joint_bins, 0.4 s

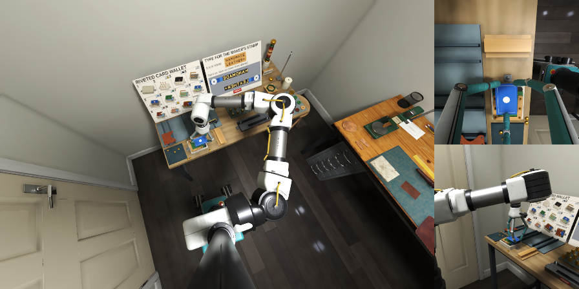R joints 108 34 -108 100 -81 78 88, 503 -66 59, 0 0 -100, -91 41 0, 67, tips 0 -23 199, 21 12 200, -63 36 199. Torso joints 289. Camera 106 -23 968, 34 -11 -93, -30 -95 0

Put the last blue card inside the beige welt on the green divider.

124 124 127 128 125 125 132 76 128 128 128 128 128 128 128 128 128 128
